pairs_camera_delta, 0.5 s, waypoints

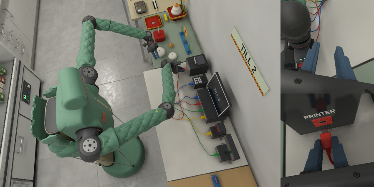R 381 -213 1833, 80 15 58, 18 86 -47, 18. L 147 -318 1796, 40 91 0, -47 20 86, 29. Base. Camera 2468, -15 -45 -88

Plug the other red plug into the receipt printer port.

R: position x=+9 y=-5 z=+1 rotation rx=-0.1 ry=+0.2 rz=-0.3 grip=-18 | L: position x=+0 y=+0 z=+0 rotation rx=+0.1 ry=+0.1 rz=+0.0 | base forward=+0 left=+0 turn_left=+0.0
